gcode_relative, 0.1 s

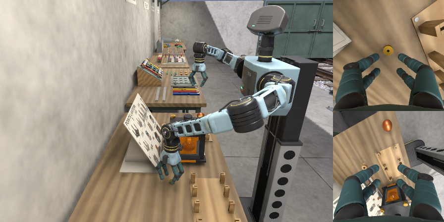R 327 -291 295, 1 0 -100, -93 37 -1, 38, tips 19 -27 131, 19 27 131, -19 27 131, -19 -27 131. L 500 298 42, 4 7 -100, -83 56 1, 38, tips 19 27 131, 19 -27 131, -19 -27 131, -19 27 131. Base. Camera 492 1059 676, 2 -92 -39, -100 -2 0

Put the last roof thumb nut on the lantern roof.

T1 G91 G1 X0.0 Y0.0 Z0.0 A0.0 B0.0 C0.0 S37.6
T2 G91 G1 X0.2 Y-0.2 Z-0.6 A0.0 B0.0 C0.0 S38.1
